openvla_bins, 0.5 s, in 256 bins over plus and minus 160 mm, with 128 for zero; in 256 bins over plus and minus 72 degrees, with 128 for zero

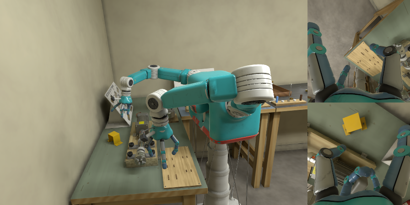R -191 78 1275, -7 98 19, 27 -16 95, 79, tips 0 -46 123, 96 0 108, 0 46 124, 17 0 79. L 34 193 736, 8 94 34, -100 8 0, 70, tips 0 42 123, 96 0 109, 0 -41 123, -94 0 110. Base. Camera 634, -8 -94 -33

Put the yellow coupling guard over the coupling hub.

97 163 107 131 52 121 161 128 128 128 128 128 128 128 128 128 128 128 128 128 128 127 128 128 127 142 128 128 128 128 128 128 128 128 128 128 128 127 128 128 128
